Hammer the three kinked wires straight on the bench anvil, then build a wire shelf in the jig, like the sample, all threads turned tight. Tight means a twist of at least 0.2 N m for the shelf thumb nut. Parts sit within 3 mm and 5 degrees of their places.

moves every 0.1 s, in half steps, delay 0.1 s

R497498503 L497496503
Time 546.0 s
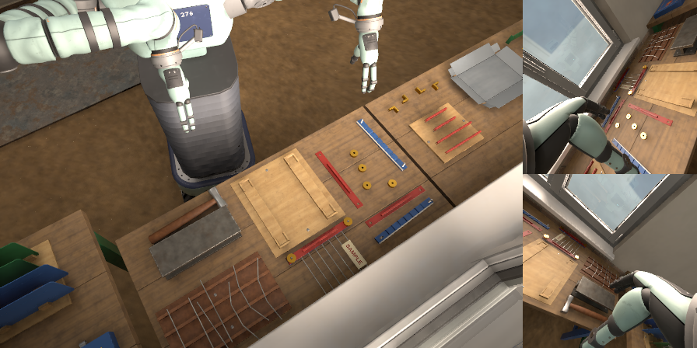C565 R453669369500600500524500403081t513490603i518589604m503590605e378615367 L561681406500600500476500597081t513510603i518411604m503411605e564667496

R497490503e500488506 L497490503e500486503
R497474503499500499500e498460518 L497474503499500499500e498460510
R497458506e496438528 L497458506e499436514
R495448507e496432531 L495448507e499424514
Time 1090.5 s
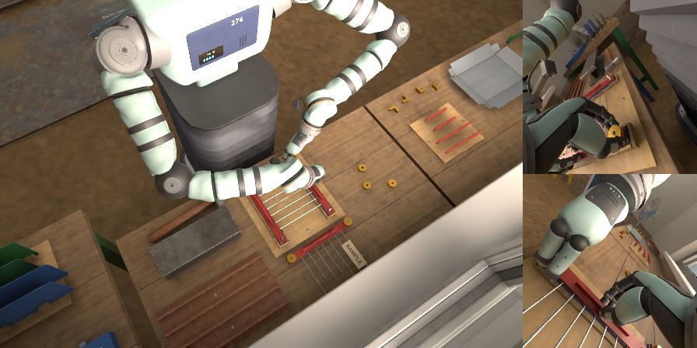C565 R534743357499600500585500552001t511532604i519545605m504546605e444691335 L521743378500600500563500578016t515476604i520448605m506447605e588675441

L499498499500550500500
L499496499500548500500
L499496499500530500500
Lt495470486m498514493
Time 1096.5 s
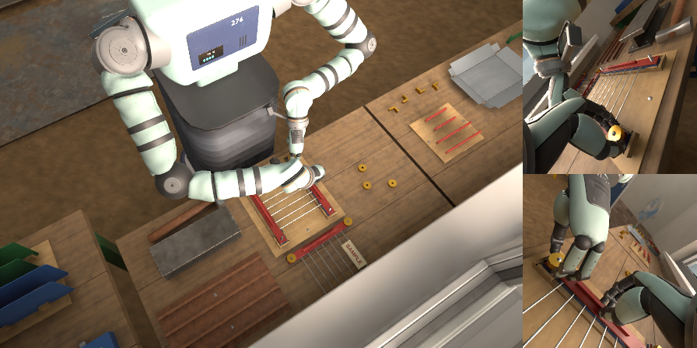C565 R534743357499600500585500552001t511532604i519545605m505546604e444691335 L521742378499600500489500599021t513479605i520445606m505445605e572699453

Li500502499m500505500
Lt500494498i499505498m500502499
Lt501480494i498511496m500507496
Lt503471489i497516494m500512493
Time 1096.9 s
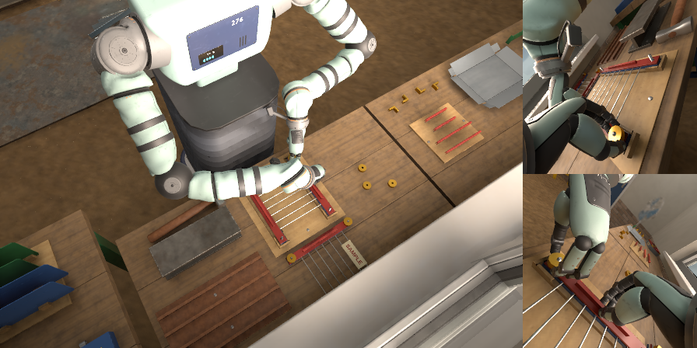C565 R534743357499600500585500552001t511532604i519545605m505546604e444691335 L521743378499600500489500599018t513478604i520447605m505447605e572700453

L499496501500502500500t502477492i498514495m500510495
L497496500500514500500m499509496
L497496500500532500500
L497498500500548500500t503475491i497515495m499510496
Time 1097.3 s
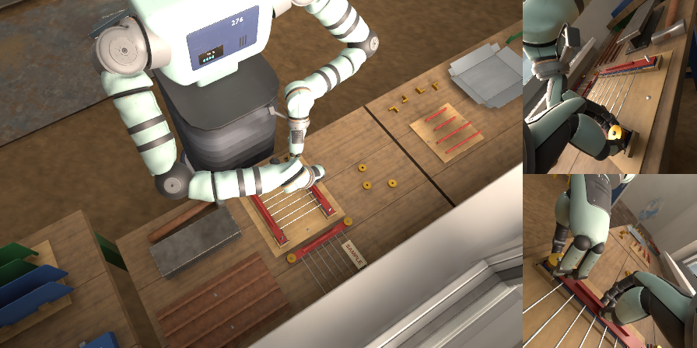C565 R534743357499600500585500552001t511532604i519545605m505546604e444691335 L521743378499600500497500600017t513477604i521447605m505448604e573698453

L497496500500554500500t503472489i496517494m500511495
L499496501500536500500t502469487i496517493m500512494
Lt499470486i496518492
hold
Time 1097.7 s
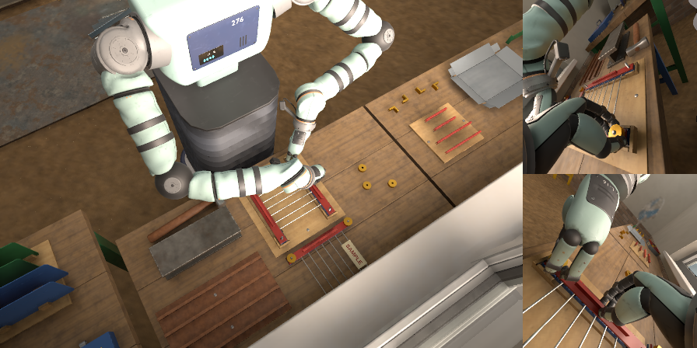C565 R534743357499600500585500552001t512532604i519545605m505546604e444691335 L521743378500600500526500596015t518476604i522448606m504450604e582688450

Lt497471487
hold
hold
hold
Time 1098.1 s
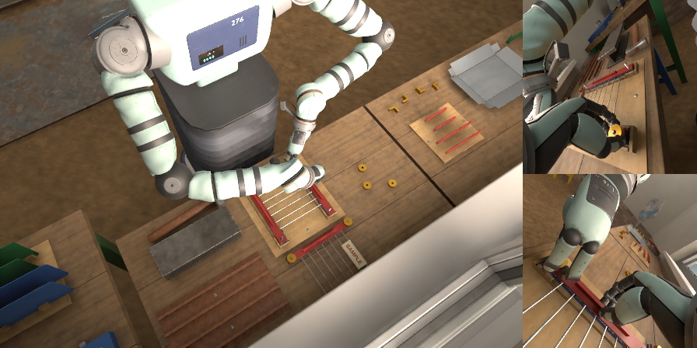C565 R534743357499600500585500552001t512532604i519545605m505546604e444691335 L521743378500600500526500597014t517476604i523448605m503450604e582688450

Lt496471487
hold
hold
hold
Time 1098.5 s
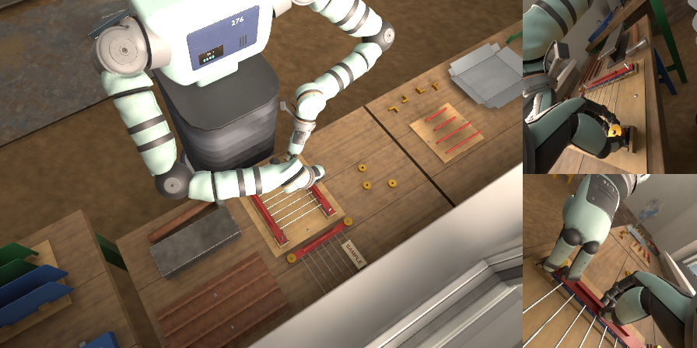C565 R534743357499600500585500552001t512532604i519545605m505546604e444691335 L521743378500600500526500597014t517476604i523448605m503450604e582688450

L497496500500522500500
L497496500500542500500t495471487e528452469
L497498500500548500500
L497498500500544500500
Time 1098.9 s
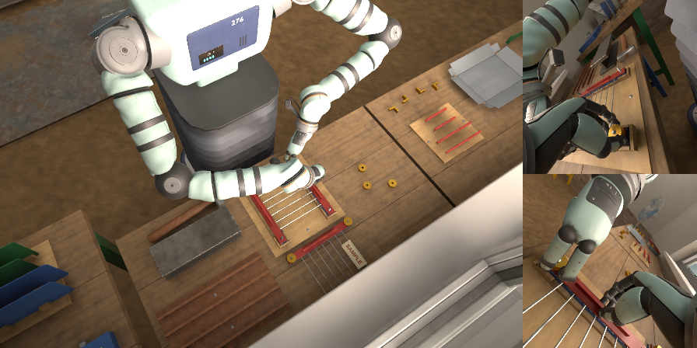C565 R534743357499600500585500552001t512532604i519545605m505546604e444691335 L521743378500600500545500590014t518475604i523448605m503450604e585683447

L496496501500528500500t492471486i494519492m502510495
hold
Lt489471487m501509496
hold
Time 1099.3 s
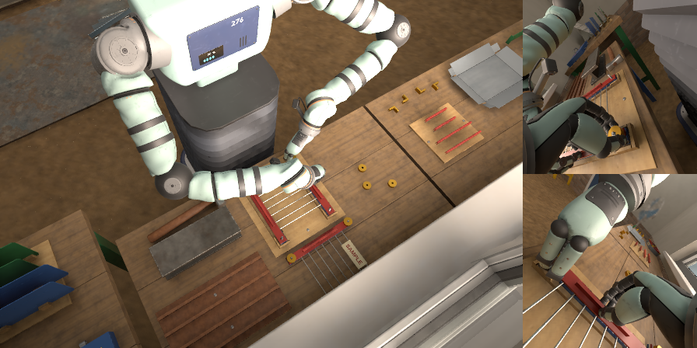C565 R534743357499600500585500552001t511532604i519545605m505546604e444691335 L521743378499600500559501581015t518476604i517448605m505448604e588677443

hold
hold
Lt491470486i500518492m501513494
hold
